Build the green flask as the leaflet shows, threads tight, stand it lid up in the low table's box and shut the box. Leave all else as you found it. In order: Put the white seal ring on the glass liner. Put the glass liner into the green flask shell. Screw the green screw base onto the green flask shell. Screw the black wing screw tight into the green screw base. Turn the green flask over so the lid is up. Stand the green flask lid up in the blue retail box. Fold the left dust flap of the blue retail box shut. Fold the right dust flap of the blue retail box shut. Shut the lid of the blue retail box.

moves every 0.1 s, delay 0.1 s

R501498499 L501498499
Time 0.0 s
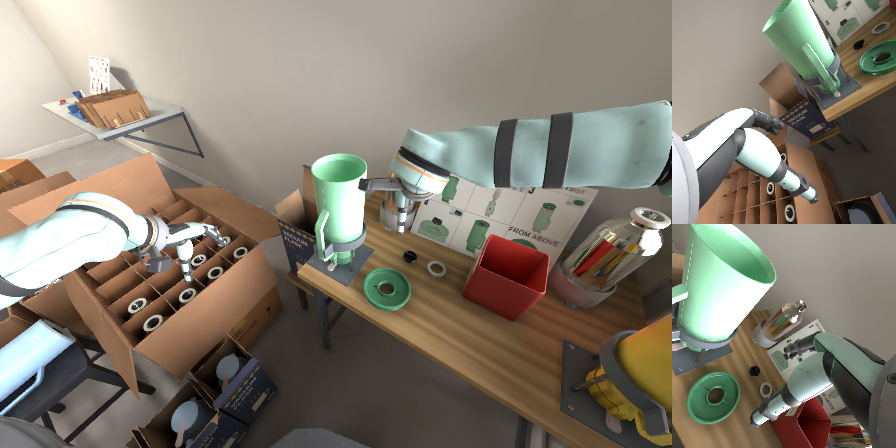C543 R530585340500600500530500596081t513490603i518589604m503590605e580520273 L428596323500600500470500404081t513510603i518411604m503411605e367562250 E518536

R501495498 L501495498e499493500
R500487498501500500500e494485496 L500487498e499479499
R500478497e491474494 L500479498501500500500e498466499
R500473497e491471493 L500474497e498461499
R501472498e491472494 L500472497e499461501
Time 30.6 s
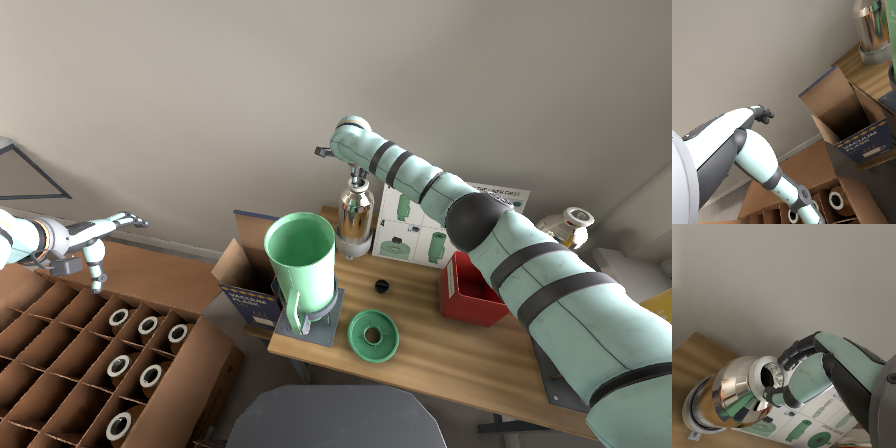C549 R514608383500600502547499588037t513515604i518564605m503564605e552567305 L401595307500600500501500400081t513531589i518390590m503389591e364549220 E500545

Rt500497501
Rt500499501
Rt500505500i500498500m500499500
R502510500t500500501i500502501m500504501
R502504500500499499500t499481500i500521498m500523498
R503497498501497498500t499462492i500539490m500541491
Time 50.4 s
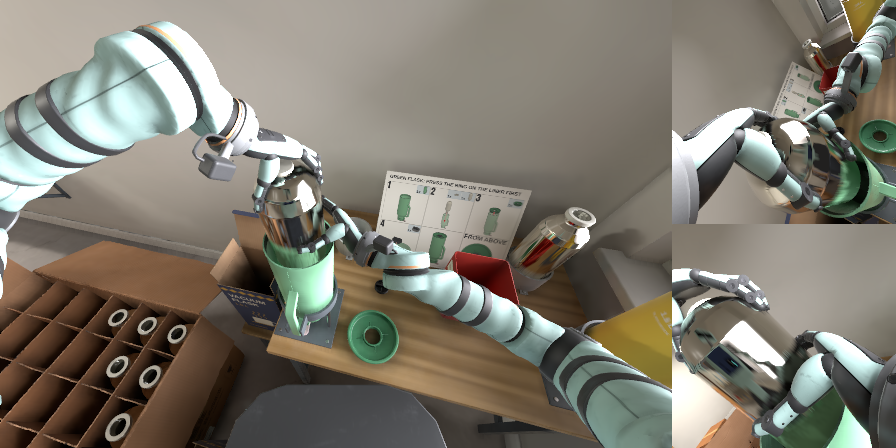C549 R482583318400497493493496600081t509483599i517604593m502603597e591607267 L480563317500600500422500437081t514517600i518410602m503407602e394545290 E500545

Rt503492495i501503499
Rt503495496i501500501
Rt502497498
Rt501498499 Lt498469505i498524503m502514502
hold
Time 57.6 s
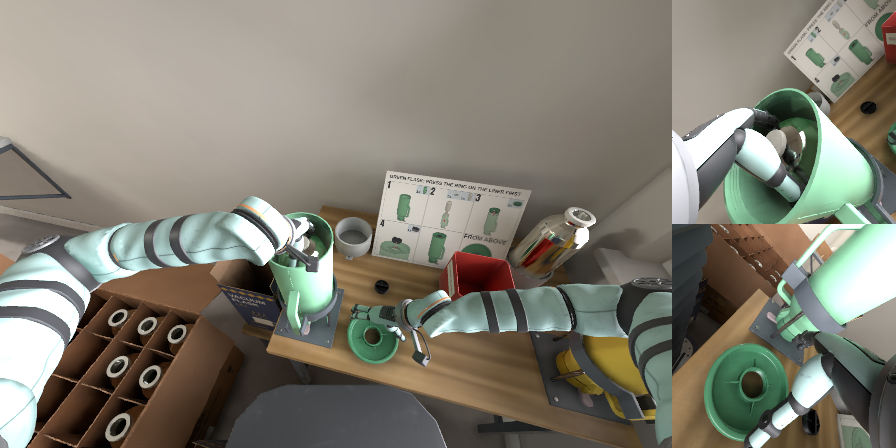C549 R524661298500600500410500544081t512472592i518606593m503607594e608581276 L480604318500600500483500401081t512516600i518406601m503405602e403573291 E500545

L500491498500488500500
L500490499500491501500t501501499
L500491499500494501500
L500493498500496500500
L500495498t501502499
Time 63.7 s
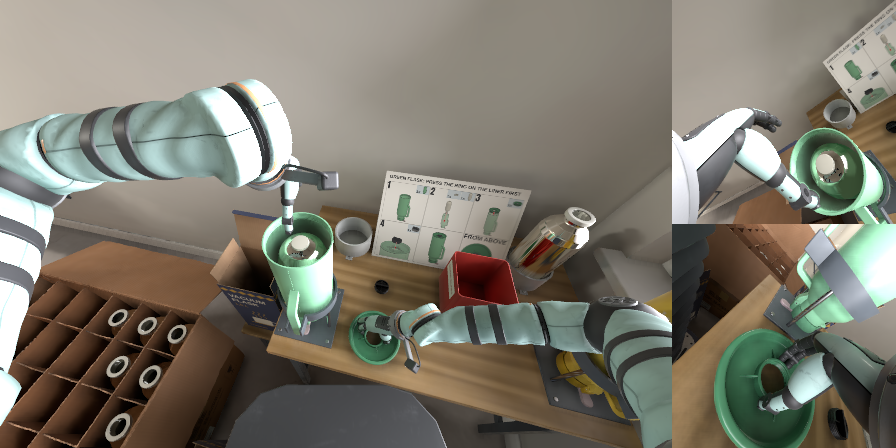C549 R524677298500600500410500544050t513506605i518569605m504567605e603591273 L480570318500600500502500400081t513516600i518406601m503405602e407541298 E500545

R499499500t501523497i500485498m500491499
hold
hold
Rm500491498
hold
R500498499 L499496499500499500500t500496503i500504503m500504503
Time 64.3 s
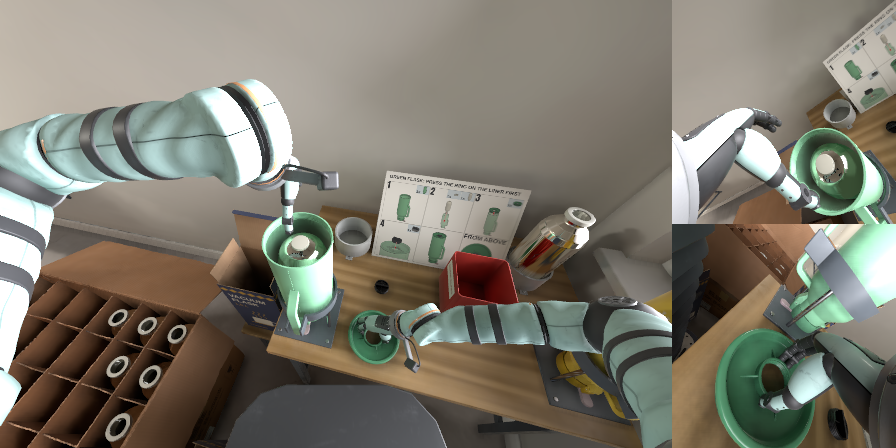C549 R523677298500600500410500544049t513507605i518568605m504567605e603591273 L480570318500600500502500400081t513516600i518406601m503405602e407541298 E500545

R500494499 L497491500
R500487499 L492490503500497498500t500495503i500505503m500504503
R499480500 L485492508499493497500t500496501m500501500
R499471501500499500500 L475498514498489495500t500496501i500504501m500501500e480509490
R499461502500498500500 L465507520498485492500t500499500i500501500m500501500e472520485
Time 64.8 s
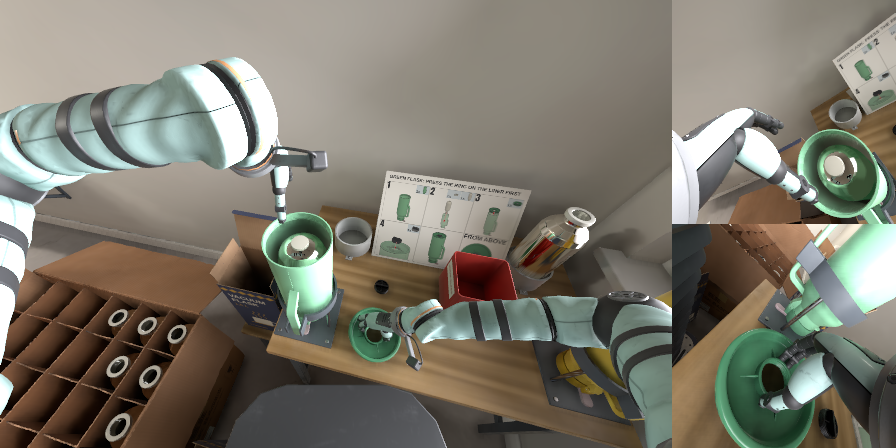C549 R523670298500600500410500543049t513507605i518568605m504567605e605588274 L475567321503600499510498400081t513510603i518411604m503409605e404539296 E500545

R499453504500497500500e507463517 L459517523499482489500t500501500e468531480
R499448506500497500500e506456519 L457524523501481486500
R499444506499496500500e505452517 L458528521504483485500
R499442506499495500500e503448515 L461531517506485484500
R499442506500494500500 L466532512508488482500
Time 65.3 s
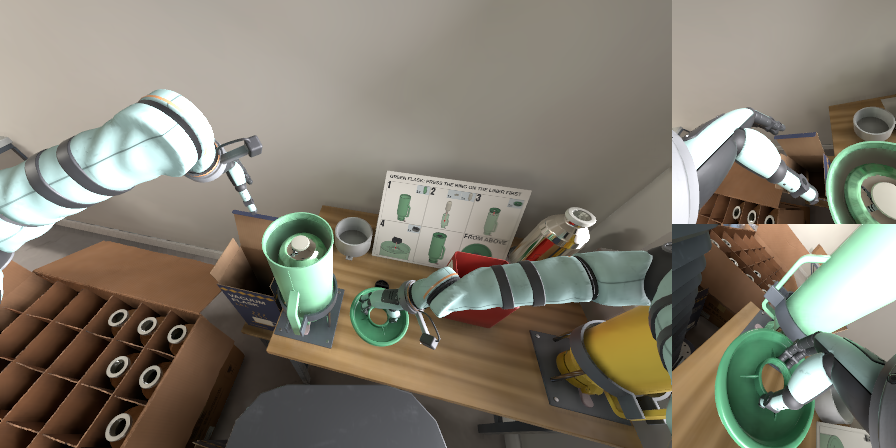C549 R524643301500600500407500538049t513507605i518568605m504567605e609568281 L454579333528596505539493408081t513511603i517415605m503410605e387556283 E500545

R498442505500492500500 L472533508510492481500
R497443504499490500500 L477532504511495481500
R496446504499490500500 L481532501511497480500
R495448504500490500500 L486531498512499480500
R495449504500489500500 L490530496512501480500
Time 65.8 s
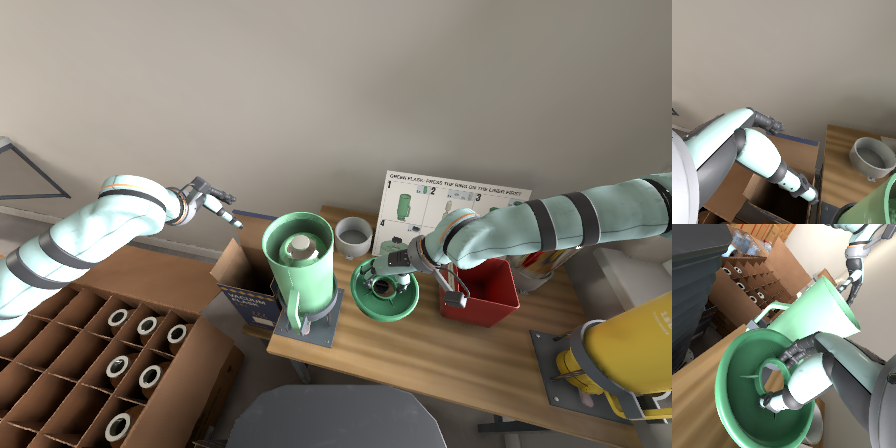C549 R522613304500600500402500522049t513507605i518568605m504567605e608537285 L442597338559577524547492412081t513511603i517415605m503410605e376579258 E500545

R495449504499488500500 L494529494511503480500
R493450504499487500500 L497527493510505481500
R487453506500484500500 L499525492510505482500
R480458509500480500500 L500523492509505483500
R472465511499476500500 L501520492507506484500
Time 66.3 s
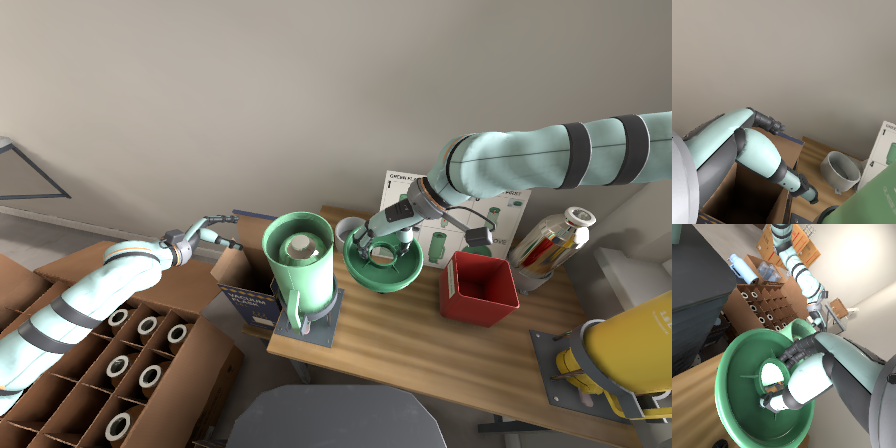C549 R516585308501600501400501491049t513507605i518568605m504567605e603523285 L439613335585543530536494407081t513511603i517415605m503410605e376594234 E500545

R464475512499473500500 L503518492506506484500
R460484512500471501500 L504518493506506485500
R460490512500471501500t503523497i499485498e450519531 L500518493506505485500e488466526
R462494512500472500500e447527528 L499518491506506484500e501483531
R464497510501473500500e443529522 L506519487506510483500e508500529
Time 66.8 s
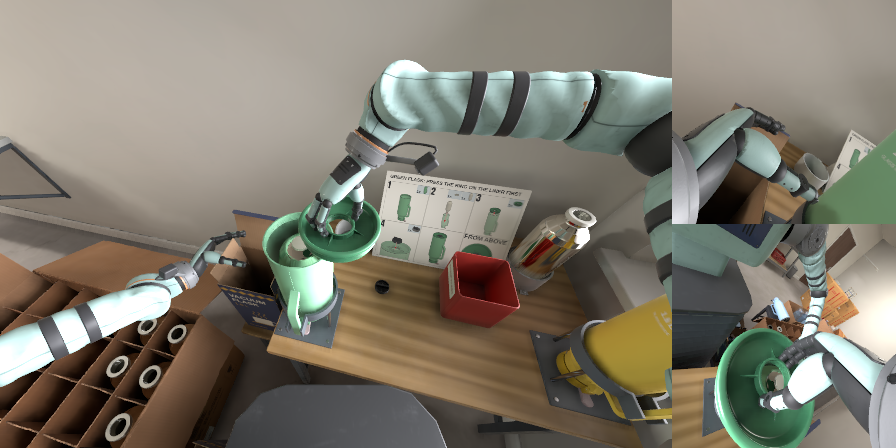C549 R495577314501600499419500441049t514507605i518568605m504567605e578531301 L441623330596513523523497403081t513511603i517415605m503410605e372580245 E500545

R467500509501476500500e445526515 L507520487506511482500
R472501507501479500500e448523509 L510522486506512480500
R479501505501484500500e458517504 L511521486505512481500
R487501504501490500500t500523497e470510501 L510518487504511483500
R494501502501494500500 L509514489503508486500
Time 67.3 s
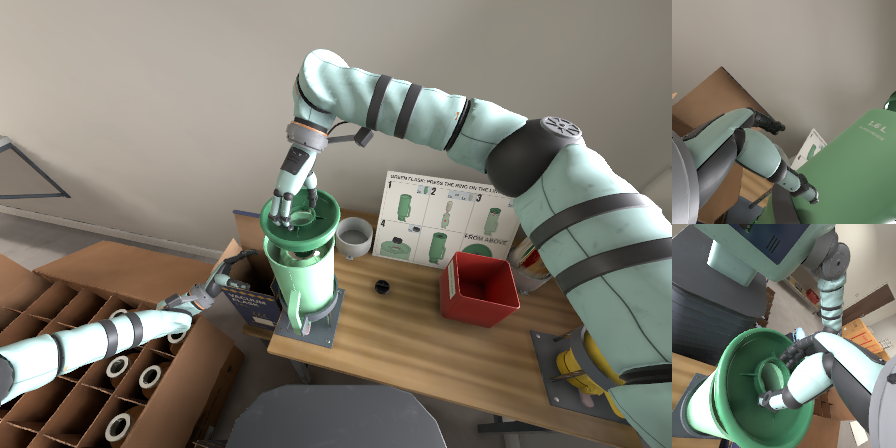C549 R481578318500600499445500416049t514507605i518568605m503567605e554542305 L445635322597478501502503400081t513511603i517415605m503410605e383594254 E500545

L507509493502505491500
L505504495501503495500
R501498499
hold
hold
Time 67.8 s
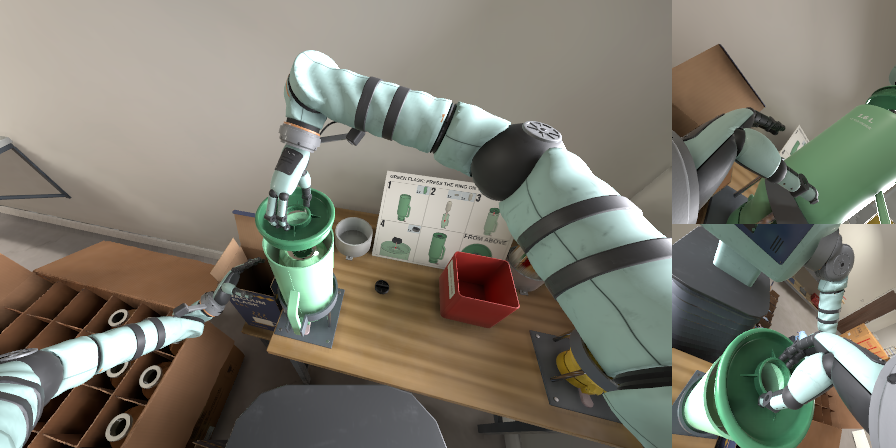C549 R480578319500600500447500415049t513507605i518568605m503567605e552542305 L447637320595469495497505400081t513511603i517415605m503410605e388599256 E500545

hold
hold
hold
R503499498 L502498499
hold
R502498499
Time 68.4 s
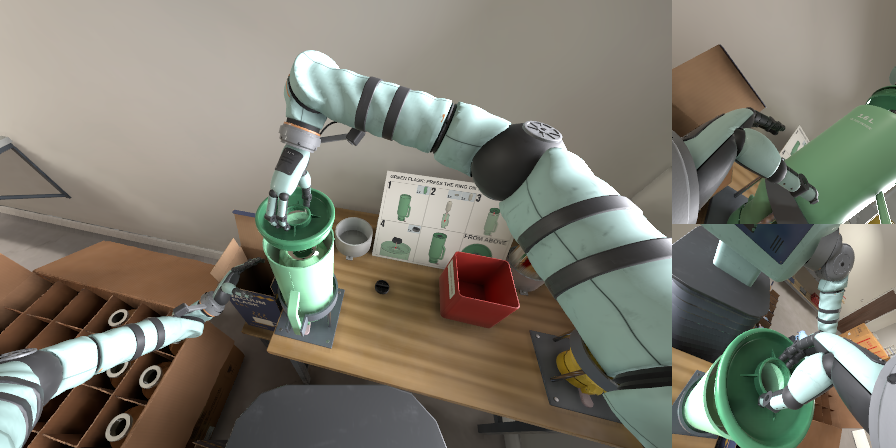C549 R480578319501600500447500415049t513507605i518568605m503567605e553542305 L447637320595469495497505400081t513511603i517415605m503410605e388599256 E500545

hold
hold
R501502498
R501506497499500499500t499523497e497510500
R501510496498500497500e493516500
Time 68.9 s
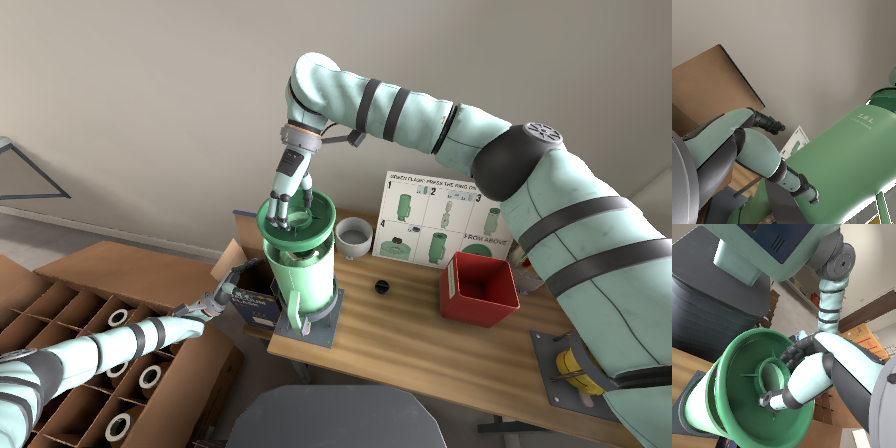C549 R480579319501600500447500415049t513507605i518568605m503567605e553543305 L447637320595469495497505400081t513511603i517415605m503410605e388599256 E500545

R501513496498500497500e493513500
R500514497499500497500
R501511497499500498500
R501507497
R501504498t502523497
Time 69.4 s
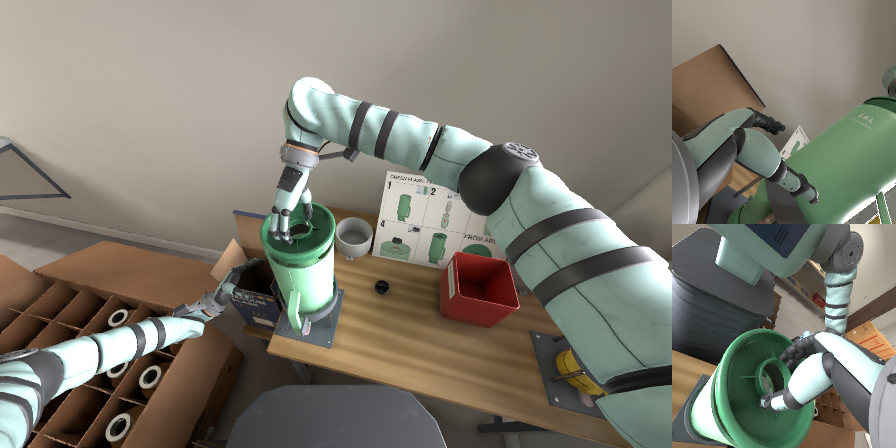C549 R480586318506600496447500415049t511507605i518568605m503567605e551549305 L447637320595469495497505400081t513511603i517415605m503410605e388599256 E500545

R501503499
R500502500
R499501500
R499499500
R499499500
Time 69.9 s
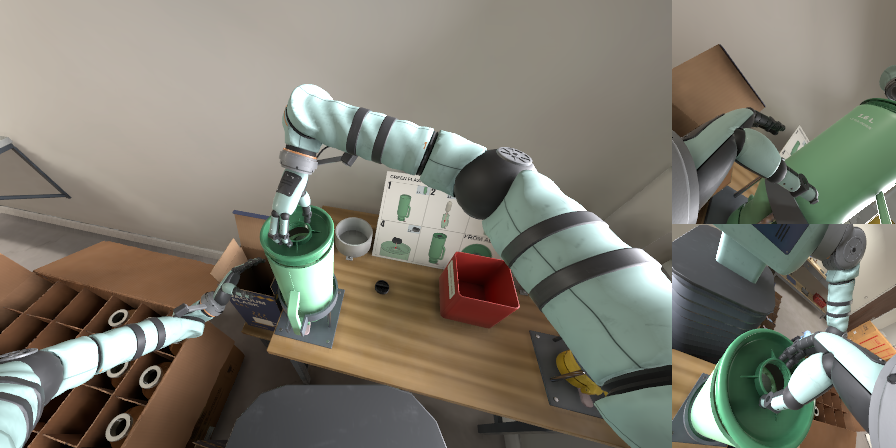C549 R479588318506600497447500415049t512507605i518568605m503567605e549550305 L447637320595469496497505400081t513511603i517415605m503410605e388599256 E500545

Re495505500
R500499499
R501500499501500501500
R502501499502500502500e503508500
R502501498502500503500
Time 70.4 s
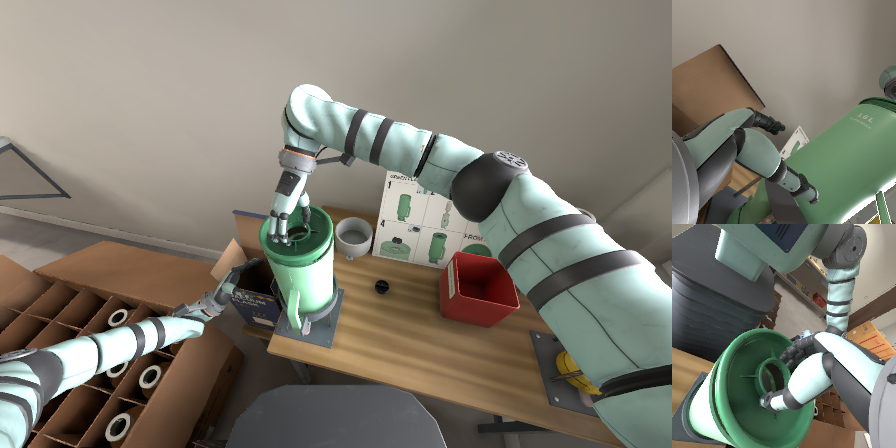C549 R479589318504600498447500415049t512507605i518568605m503567605e550553305 L447637320595469495497505400081t513511603i517415605m503410605e388599256 E500545

R502501498502500503500
R502501498502500503500t503523497
R502503498
R502503498
R502502498
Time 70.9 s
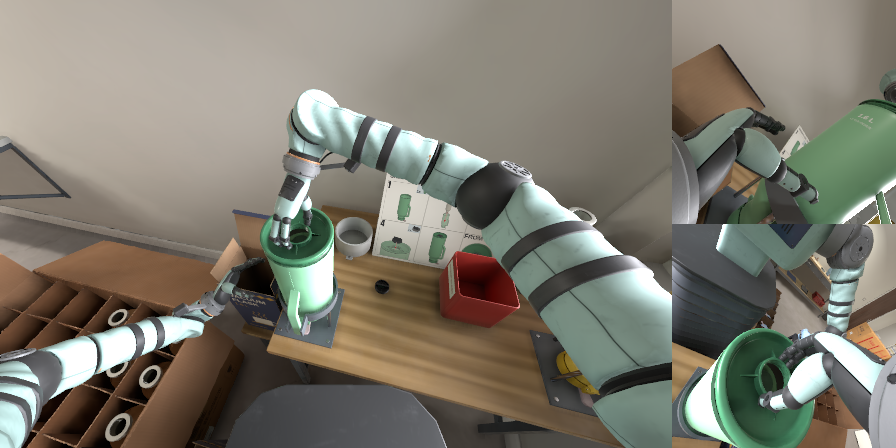C549 R479591318500600500447501415049t513507605i518568605m503567605e552555305 L447637320595469495497505400081t513511603i517415605m503410605e388599256 E500545

R502501499
R502500499
hold
hold
R501499499500507500500
R501500499500516500500
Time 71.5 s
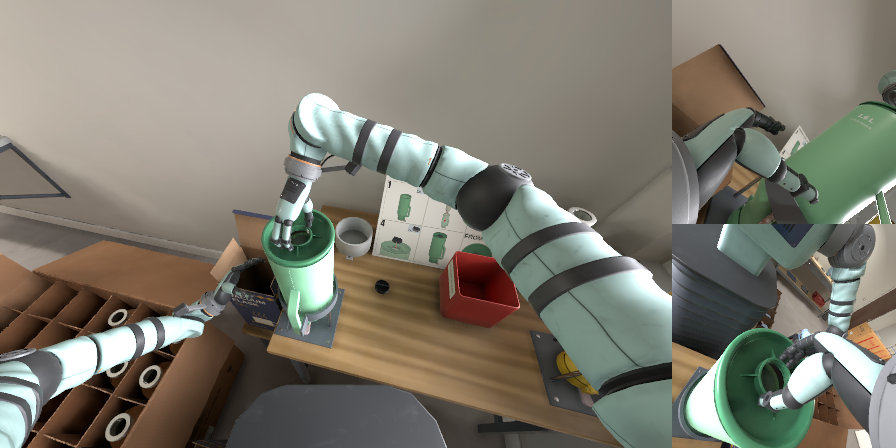C549 R479592318500600500446500416049t513507605i518568605m503567605e554556305 L447637320595469496497505400081t513511603i517415605m503410605e388599256 E500545

R501500499500528500500t500523497
R501500500500539500500
R501500501500545500500
R501500501500548500500
R500500501501549500500t504522497
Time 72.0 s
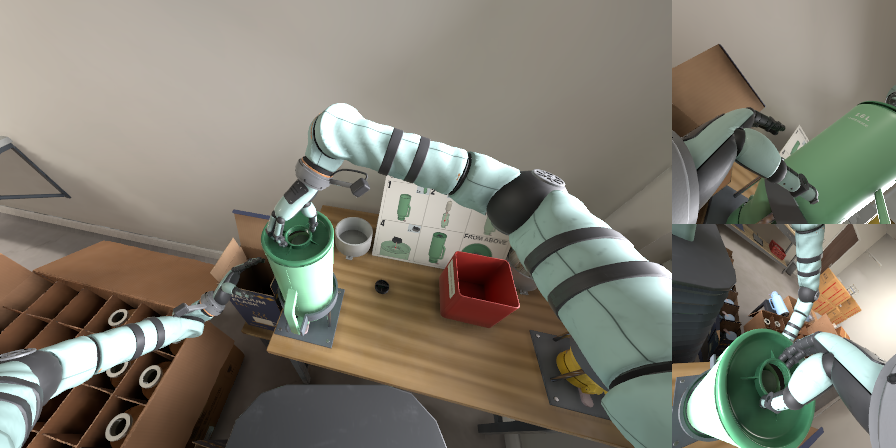C549 R479592318501600500406501467049t511507605i518568605m504567605e569557304 L447637320595469495497505400081t513511603i517415605m503410605e388599256 E500545

R501500501501548500500
R502500501500548500500e509481499
R502500501500549500500
R502500501500549500500
R502500501500549500500
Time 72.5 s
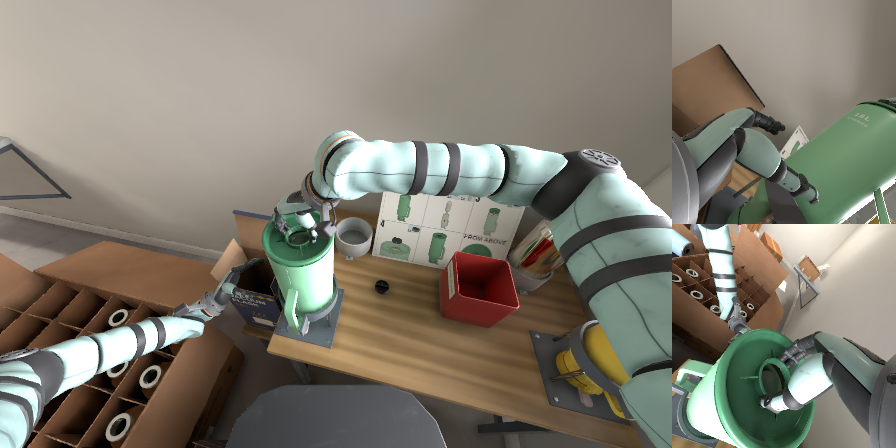C549 R479592319500600499412501547049t512507605i518568605m504567605e573549304 L447637321595469495497505400081t513511603i517415605m503410605e388599256 E500545

R502500500500548499500
R502500500500549499500 L501498500
R502500500500549499500
R503500500500548499500t504523497
R503500499500546499500
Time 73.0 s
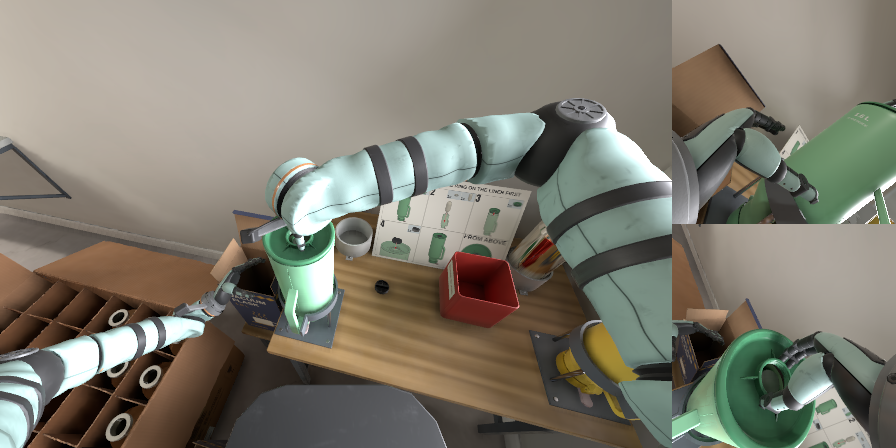C549 R480593320499600499485501599049t512506605i518568605m504567605e557534305 L447637321595469495497505400081t513511603i517415605m503410605e388599256 E500545

R503499498500543499500
R503499498500533499500
R502499498500522499500
R502499499499511499500
hold
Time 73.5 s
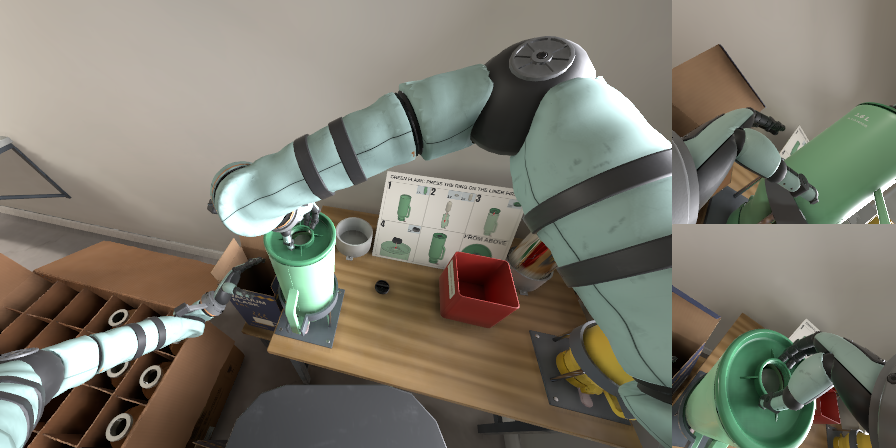C549 R481593320499600500552500586049t512506605i518568605m504567605e538521299 L447637321595469495497505400081t513511603i517415605m503410605e389599256 E500545

R502499499500501500500
hold
hold
Rt504518499i499489499m500494499
Rt501506500i500496500m500498500
Rt500499500i500501500m500501500
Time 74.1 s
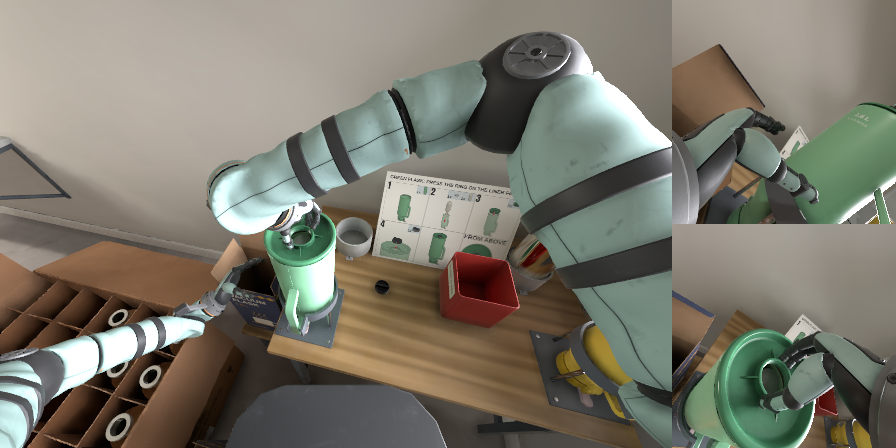C549 R481593320499600500553501585049t512506605i518568605m504567605e538521299 L447637321595469495497505400081t513511603i517415605m503410605e389599256 E500545

Rt500499500i500501500m500501500
Rt500499500i500502500m500502500
Rt500499500i500503500m500503500
Rt500497500i500505500m500505500
hold
Rt500498500i500504500m500504500
hold
Rt500501500
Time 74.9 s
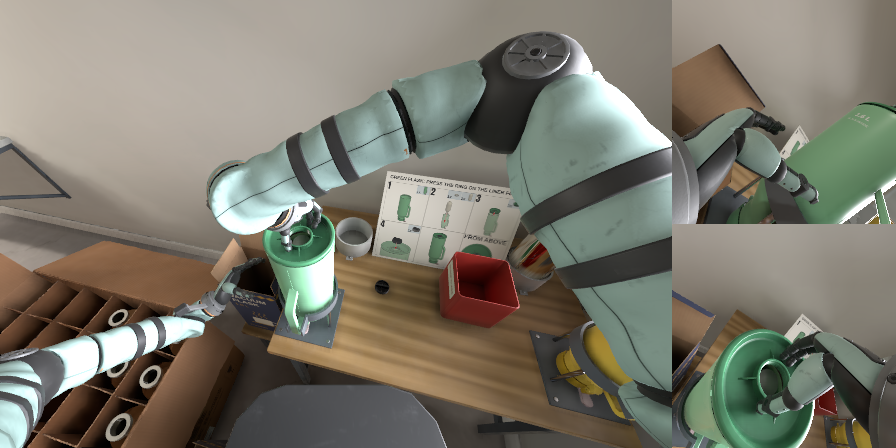C549 R481593320500600499553501585060t512501605i518574605m504573605e538521299 L447637321595469495497505400081t513511603i517415605m503410605e389599256 E500545

Ri500499500
Rt501501500i500501500m500503500
R501496499t501505500i500497500m500498500
R501493499500499500500t501509500i499494500m500496500
R501489500501494500500t501511501i499492500m500495500
R501488502502487500500t500499500i500503500m500503500e513505505
R500491506503475500500t500496500
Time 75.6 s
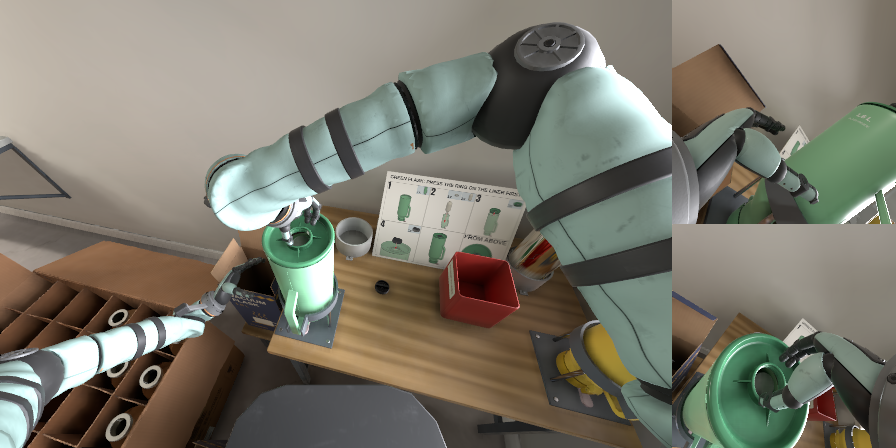C549 R481589321500600501544499590048t513509605i517569606m504570605e541520300 L447637321595469495497505400081t513511603i517415605m503410605e389599256 E500545

R499494509504463499500
R496496510505454499500
R492498509506449501500
R488499506506448502500
R486498502506447503500
